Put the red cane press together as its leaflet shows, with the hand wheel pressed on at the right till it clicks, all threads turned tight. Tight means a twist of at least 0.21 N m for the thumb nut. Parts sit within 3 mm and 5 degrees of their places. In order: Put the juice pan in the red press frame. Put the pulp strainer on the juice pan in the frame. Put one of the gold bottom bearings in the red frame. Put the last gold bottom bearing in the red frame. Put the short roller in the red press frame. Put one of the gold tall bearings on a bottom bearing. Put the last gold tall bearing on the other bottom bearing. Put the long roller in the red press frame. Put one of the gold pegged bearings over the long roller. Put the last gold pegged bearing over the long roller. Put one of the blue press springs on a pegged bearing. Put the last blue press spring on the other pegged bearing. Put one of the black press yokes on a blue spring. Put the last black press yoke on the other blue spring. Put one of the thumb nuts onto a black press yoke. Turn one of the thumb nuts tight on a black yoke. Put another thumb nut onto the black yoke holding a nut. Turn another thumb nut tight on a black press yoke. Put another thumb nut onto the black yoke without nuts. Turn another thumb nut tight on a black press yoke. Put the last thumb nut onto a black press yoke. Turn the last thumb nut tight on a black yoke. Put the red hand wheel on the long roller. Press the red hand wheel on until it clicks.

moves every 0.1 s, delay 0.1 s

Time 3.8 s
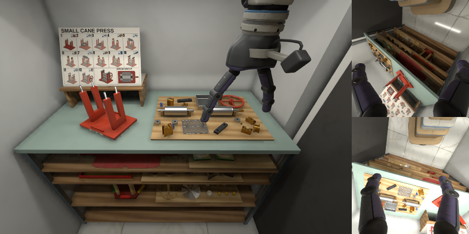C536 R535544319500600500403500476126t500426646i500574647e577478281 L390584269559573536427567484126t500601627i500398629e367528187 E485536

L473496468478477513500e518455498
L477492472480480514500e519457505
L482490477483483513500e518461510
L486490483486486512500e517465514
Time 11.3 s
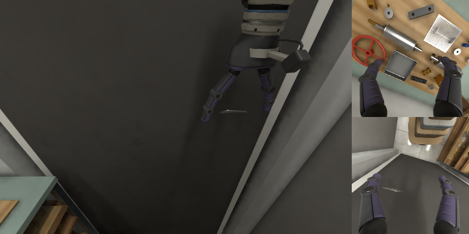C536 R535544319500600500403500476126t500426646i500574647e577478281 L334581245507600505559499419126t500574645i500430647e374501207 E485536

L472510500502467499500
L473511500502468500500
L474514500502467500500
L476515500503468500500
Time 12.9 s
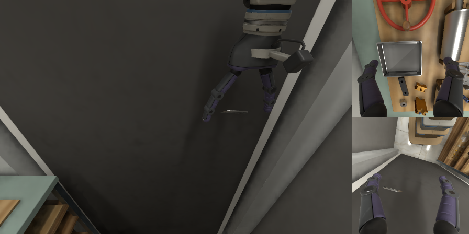C536 R536544318500600500403500478126t500426646i500574647e578478279 L312598248500599516600500500126t500581642i500420643e364520216 E486536

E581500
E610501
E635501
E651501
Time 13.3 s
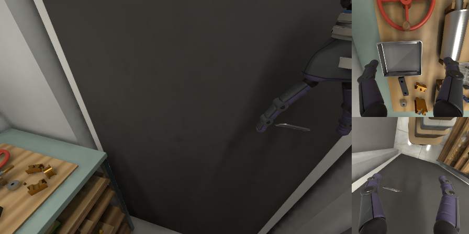C536 R560544305500600500400500506126t500426646i500574647e589478256 L325598301505599515596500472126t500581642i500420643e366520255 E503536

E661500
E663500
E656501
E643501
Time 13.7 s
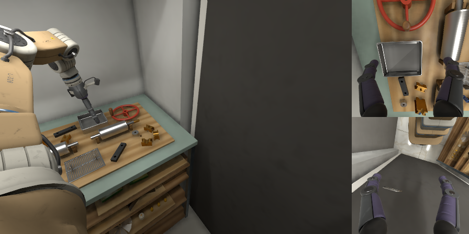C536 R595544252500600500426500567126t500426646i500574647e587478195 L408598395513599509557500418126t500581642i500420643e412520334 E541536

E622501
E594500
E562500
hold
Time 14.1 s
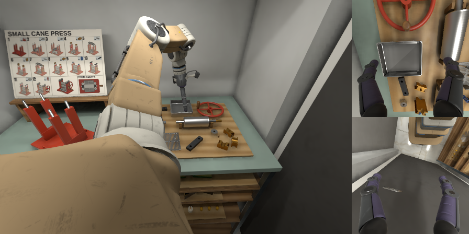C537 R592544198500600500473500596126t500426646i500574647e555478154 L512598419516599501504500400126t500581642i500420643e483520365 E574536

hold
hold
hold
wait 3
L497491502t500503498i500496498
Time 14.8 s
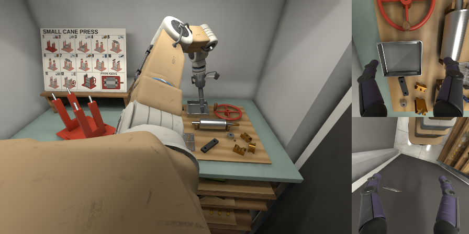C536 R588544188500600500484500599126t500426646i500574647e547478149 L533598416516599499493500400126t500581642i500420643e498520366 E580536

L495485507
L494490514i500497498
L492499518
L493507513
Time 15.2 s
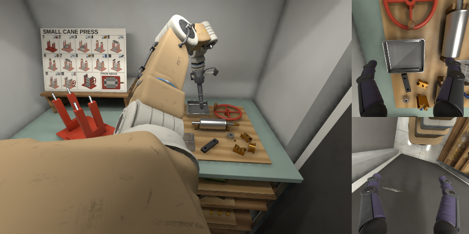C536 R588544188500600500484500599126t500426646i500574647e547478149 L532594420516599499493500400126t500584640i500417641e503520366 E580536

L496510505
L498506500501499500500
hold
L500498498
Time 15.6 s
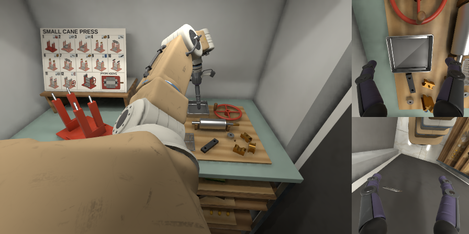C537 R588544188500600500484500599126t500426646i500574647e547478149 L530598424515599499494500400126t500584640i500416641e505524366 E580536

hold
L499501499
L499511499
L499521498
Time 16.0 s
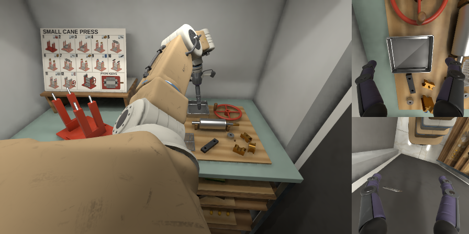C536 R588544188500600500484500599126t500426646i500574647e547478149 L531598424515599499494500400126t500584640i500416641e505524366 E580536

L499520498
L498515499
L499510498
L499508498t500493504i500505503
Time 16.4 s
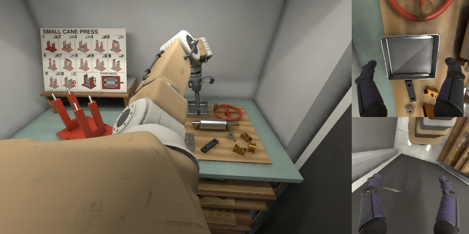C537 R588544188500600500484500599126t500426646i500574647e547478149 L531607424515599499494500400126t500584640i500416641e504528368 E580536

L499505498
L499503499i500505503
Lt500501500
L499499498t500494503i500513505
